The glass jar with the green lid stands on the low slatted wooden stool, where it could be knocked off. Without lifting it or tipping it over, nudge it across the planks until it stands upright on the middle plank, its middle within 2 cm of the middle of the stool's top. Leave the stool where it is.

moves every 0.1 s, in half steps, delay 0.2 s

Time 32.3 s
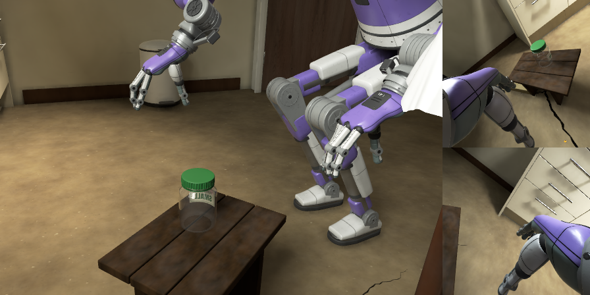C524 R466568468500600500407500464096t515488623i521606624m504606625r487607622e477473535 L562575408500600500593500536096t515512623i521394624m504394625r487393622e651501439

hold
Rt507504501i500503499m500501500
Rt537527501i501509496m500509499r500504499
Rt558557487i503525486m500522495r499513495
Rt550582467i505530479m500539482r497528485
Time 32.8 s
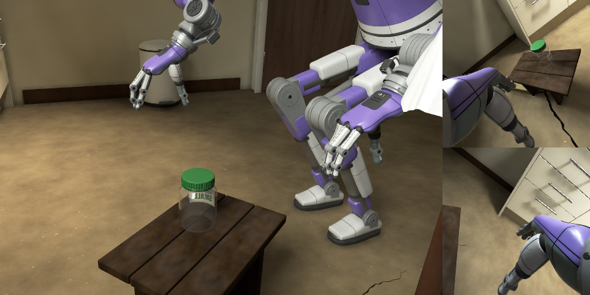C524 R466568468500600500407500464096t519490624i521607624m504607625r487607622e477473535 L562575408500600500593500536096t515512623i521394624m504394625r487393622e651501439

Rt511588453i505530475m500535479r496531480
Rt486562464i503516485m501522484
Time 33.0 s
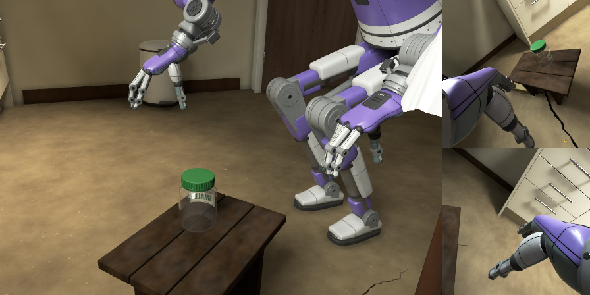C524 R466568468500600500407500464082t564525619i523621617m504622623r487615619e477473535 L562575408500600500593500536096t515512623i521394624m504394625r487393622e651501439

Rt479531482m501509491r498511489
Rt486510496i500503496
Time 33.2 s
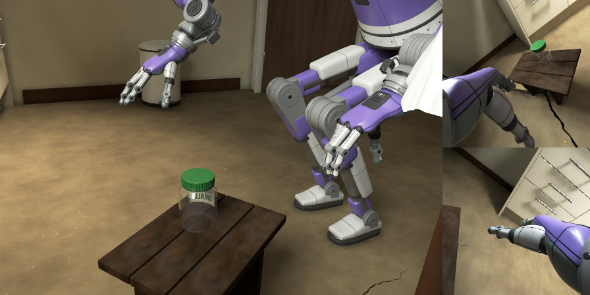C524 R466568468500600500407500464044t577583585i526638603m504648607r484638605e477473535 L562575408500600500593500536096t515512623i521394624m504394625r487393622e651501439

Rt494505497i500503497m500499501
Rm499489510
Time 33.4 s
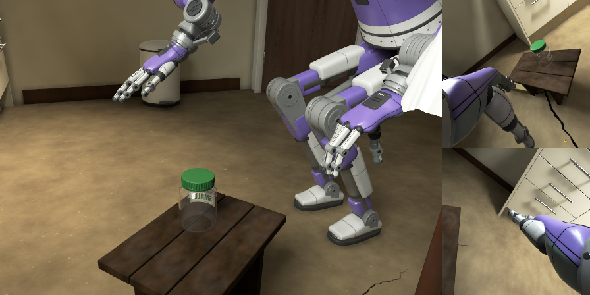C524 R466568468500600500407500464032t561600577i527642599m505652603r483643599e477473535 L562575408500600500593500536096t515512623i521394624m504394625r487393622e651501439

Rt499501499
Rm500489509
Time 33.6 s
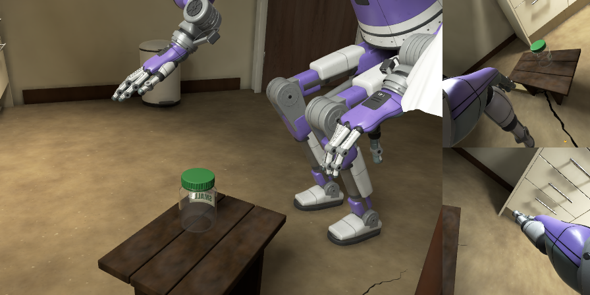C524 R466568468500600500407500464030t558603575i526643598m505652603r483644598e477473535 L562575408500600500593500536096t515512623i521394624m504394625r487393622e651501439

Rm500493505
hold
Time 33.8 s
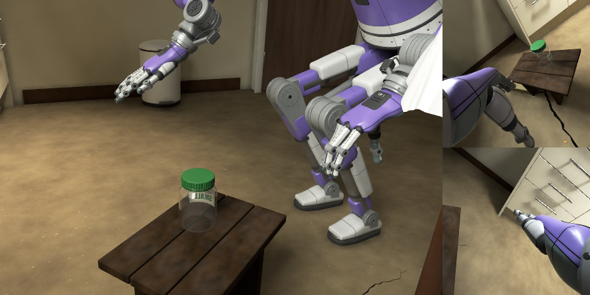C524 R466568468500600500407500464025t557603574i527645596m504643611r483644597e477473535 L562575408500600500593500536096t515512623i521394624m504394625r487393622e651501439

hold
Rm500499501
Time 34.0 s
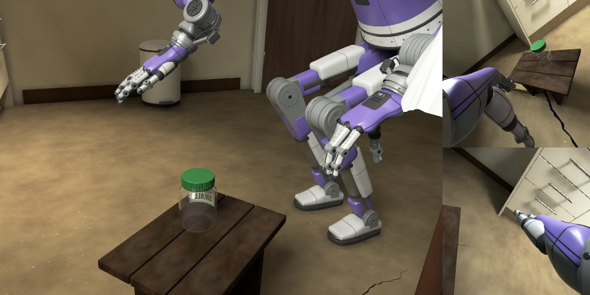C524 R466568468500600500407500464023t557603575i527645596m504638615r483644597e477473535 L562575408500600500593500536096t515512623i521394624m504394625r487393622e651501439

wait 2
R511512503505490502500e500514504
R523526508511480503500e501530511
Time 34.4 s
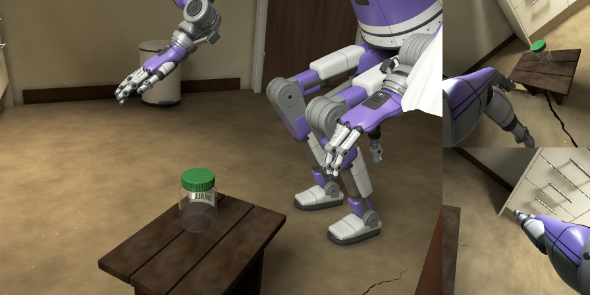C524 R466568468500600500407500464022t557603575i527645596m504637616r483644597e477473535 L562575408500600500593500536096t515512623i521394624m504394625r487393622e651501439

R533540514514468506500e504544516
R536546517517462507500e507542512
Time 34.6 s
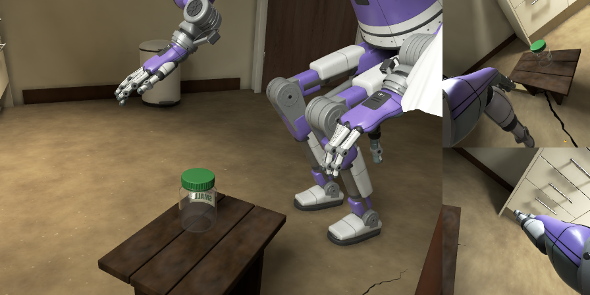C524 R467570469499600503408500460022t557603575i527645596m504637616r483644597e477476536 L562575408500600500593500536096t515512623i521394624m504394625r487393622e651502439

R542554519522454507500e509544509
R544554520524452508500e511546508
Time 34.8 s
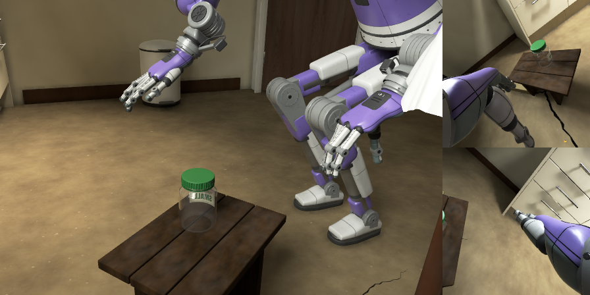C524 R470574470496600508414501449022t557603575i527645596m504637616r483644597e477480537 L562575408500600500593500536096t515512623i521394624m504394625r487393622e651501439

R542554519524452508500e512542505
R541552517524450508500e512540501
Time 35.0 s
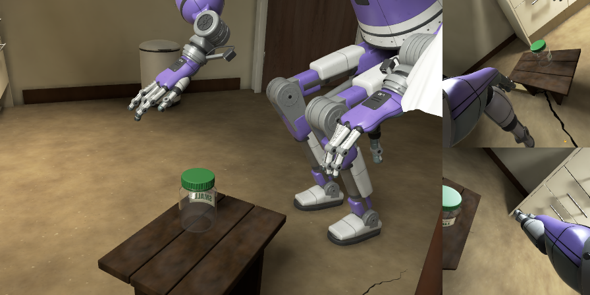C524 R475579473492599515423503436022t557603575i527645596m504637616r483644597e479484538 L562575408500600500593500536096t515512623i521394624m504394625r487393622e651501439

R535550511524450508500e515540499
R536550508524450508500e518544500
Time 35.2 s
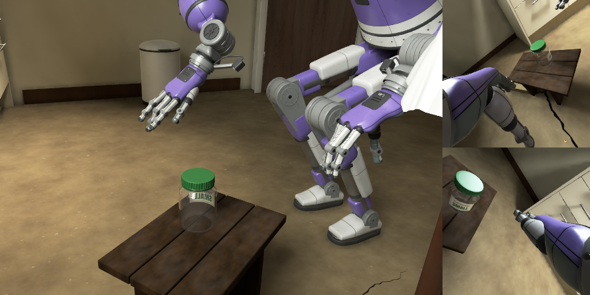C524 R479584475486597521435507424022t557603575i527645596m504637616r483644597e480488538 L562575408500600500593500536096t515512623i521394624m504394625r487393622e651501439

R531546499523450508500e520542494
R528548494524450508500e522544491
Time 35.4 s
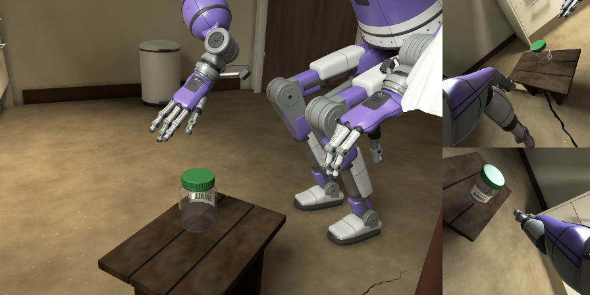C524 R482589476479594527449513415022t557603575i527645596m504637616r483644597e482493538 L562575408500600500593500536096t515512623i521394624m504394625r487393622e651501439

R519544485522454507500e524540485
R515540481519458506500e527538483
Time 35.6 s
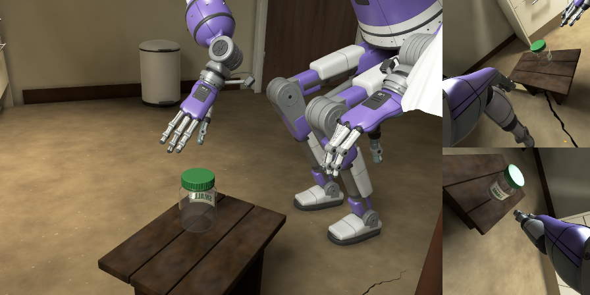C524 R485594476471591530465519408022t557603575i527645596m504637616r483644597e484497537 L562575408500600500593500536096t515512623i521394624m504394625r487393622e651501439

R510532477514468506500e526534484
R509528475511476503500e525532482
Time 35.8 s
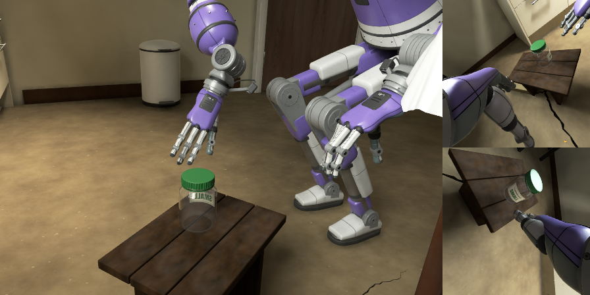C524 R486599475464588532479526406022t557603575i527645596m504637616r483644597e487501535 L562575408500600500593500536096t515512623i521394624m504394625r487393622e651501439

R508522477505486502500e520524483
R507516483e516514487
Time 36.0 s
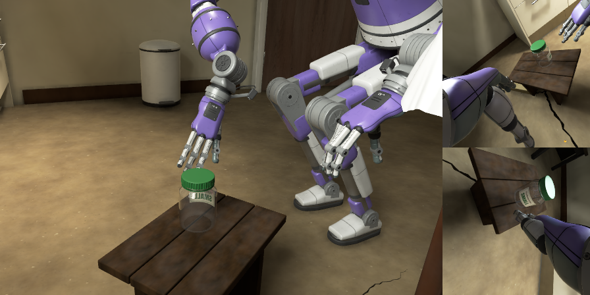C524 R487602472459585532489531405022t557603575i527645596m504637616r483644597e489505533 L562575408500600500593500536096t515512623i521394624m504394625r487393622e651501439

Re508508494
R501504497500500500500
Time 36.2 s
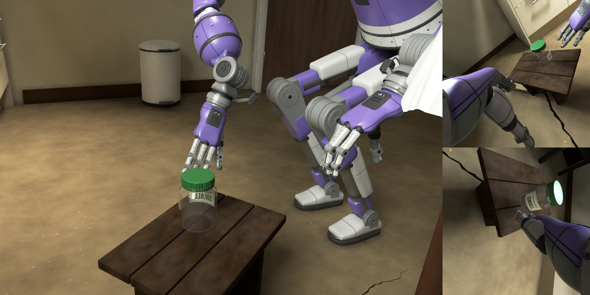C524 R488604470458585532493532406022t557603575i527645596m504637616r483644597e491506531 L562575408500600500593500536096t515512623i521394624m504394625r487393622e651501439

R500500500
hold
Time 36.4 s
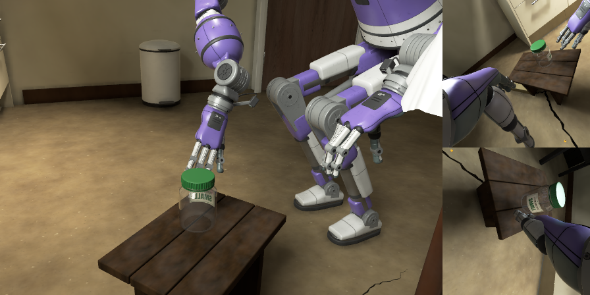C524 R488605469458585532493532406022t557603575i527645596m504637616r483644597e491507531 L562575408500600500593500536096t515512623i521394624m504394625r487393622e651501439

R502500499
R502510490
R503518480
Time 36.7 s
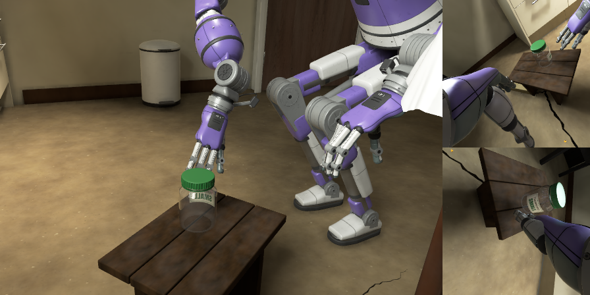C524 R488605469458585532493532406022t557603575i527645596m504637616r483644597e491507531 L562575408500600500593500536096t515512623i521394624m504394625r487393622e651501439

R506526472
R507526467
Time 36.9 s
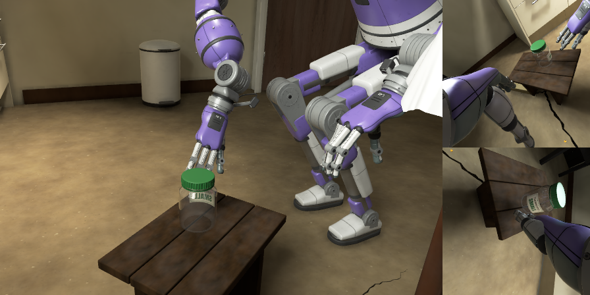C524 R489606468458585532493532406022t557603575i527645596m504637616r483644597e493508529 L562575408500600500593500536096t515512623i521394624m504394625r487393622e651501439

R509520466e532524474
R509510466e530526484
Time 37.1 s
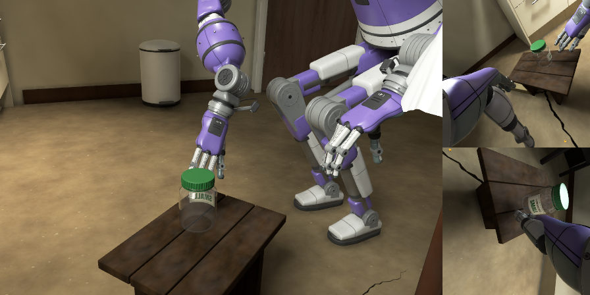C524 R489609465458585532493532406022t557603575i527645596m504637616r483644597e496510525 L562575408500600500593500536096t515512623i521394624m504394625r487393622e651501439

R508504469e528526490
R506500469498500501500e528520490
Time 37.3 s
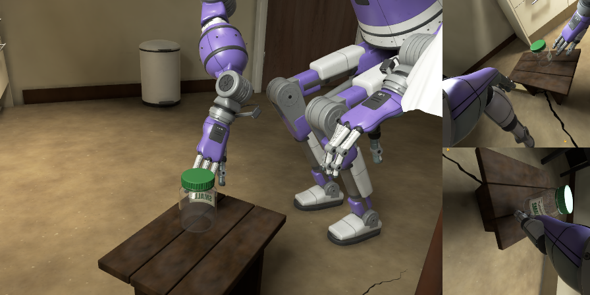C524 R490610461458585533492533406022t557603575i527645596m504637616r483644597e499513523 L562575408500600500593500536096t515512623i521394624m504394625r487393622e651501439

R507500467e531520486
R510500463e533518480
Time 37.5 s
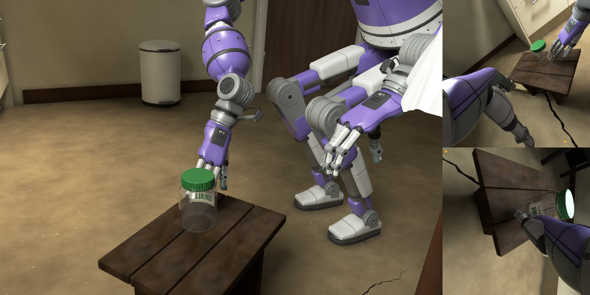C524 R491611458458585533493533406022t557603575i527645596m504637616r483644597e502515522 L562575408500600500593500536096t515512623i521394624m504394625r487393622e651501439

R511500460e535518477
R509500466e534514478
